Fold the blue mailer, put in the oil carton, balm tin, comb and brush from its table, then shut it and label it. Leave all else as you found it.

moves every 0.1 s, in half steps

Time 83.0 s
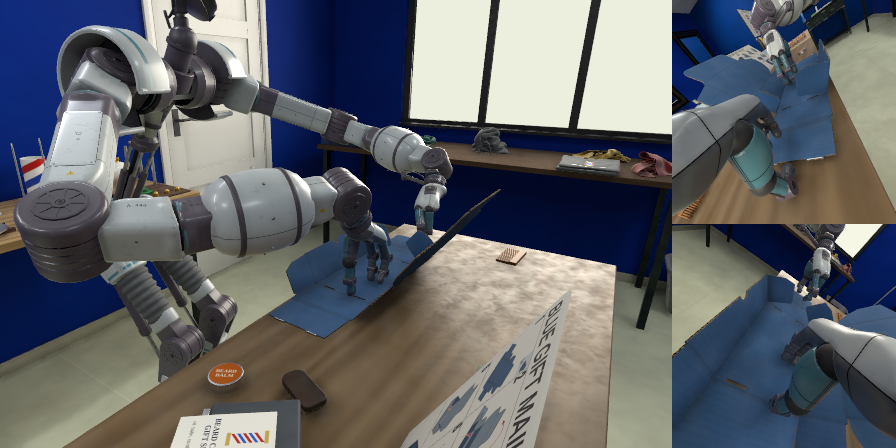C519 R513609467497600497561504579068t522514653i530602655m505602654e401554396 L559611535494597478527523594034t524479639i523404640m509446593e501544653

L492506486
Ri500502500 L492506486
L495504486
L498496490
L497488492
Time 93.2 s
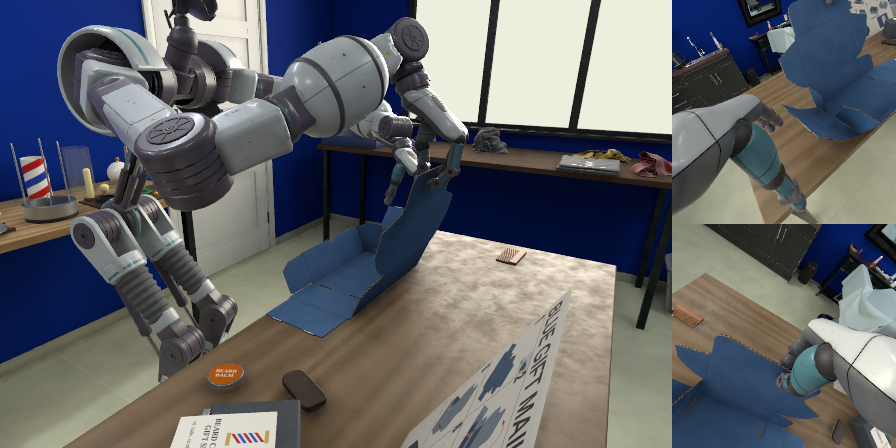C519 R543547460485598511579518442000t521549653i528566655m506568654e441529407 L549589554485597481439506579119t521514652i530370653m506370654e486519684

R452494536494498492500e480490482
R471500521497500495500e486500490
R487502509
hold
hold
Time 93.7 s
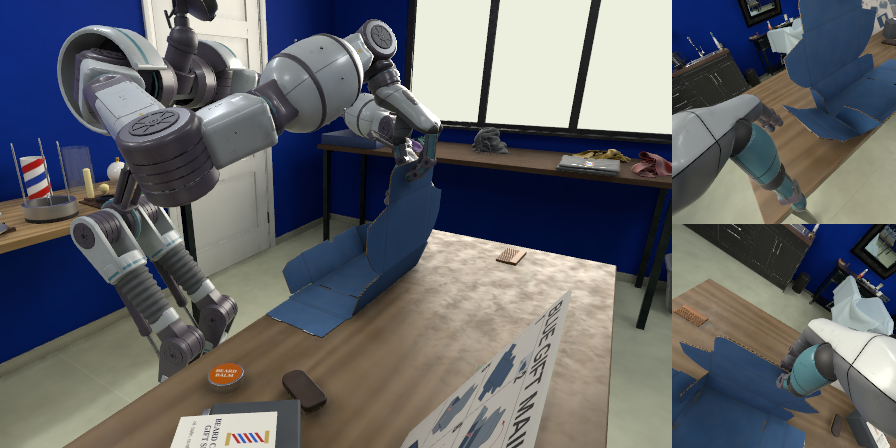C519 R535546465491599507580512442000t520549653i528566655m506567654e438528404 L549589554485597481439506579119t521514652i530370653m506370654e487519684

hold
R498504501 L482510498500498500500
R495504503 L464518494499498498500
R493504505498498501500 L461512483488498489500
R495504503 L465496471477498482500
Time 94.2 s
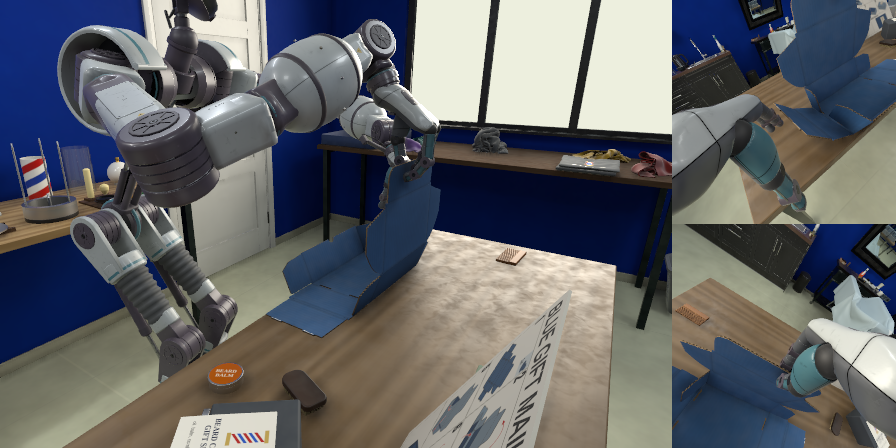C519 R534546466491599507581512442000t520549653i528566655m506567654e438528404 L544592552488597477438511578119t521514652i530370653m506370654e484521686

R495504503501498502500 L465480461477500482500
R495504503501498502500 L463474455484500487500
R495504503 L458482451491492494500
R497504502500500500500 L456494451495482496500
R497504502499500498500 L454500452498476497500
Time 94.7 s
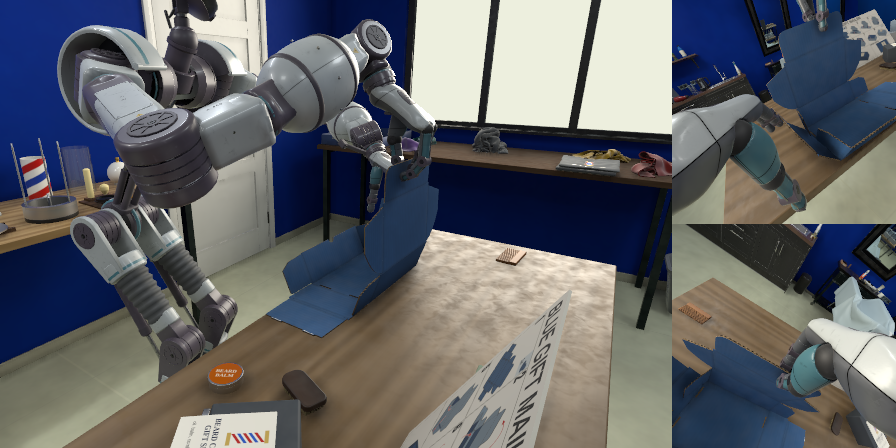C519 R533546467491599507581511443000t520549653i528566655m506567654e437528404 L533587540500594465435527571119t521514652i530370653m506370654e482527687

R497504502 L455500453498474497500
R495504503 L454500449497474492500i500501500
R493502505497500500500 L449504441493476483500
R492502506496500498500 L446510437491476477500t500493502i500502501m500502500
R492502506498498497500 L454514445491468477500t500490501i500505501m500506500e503610432
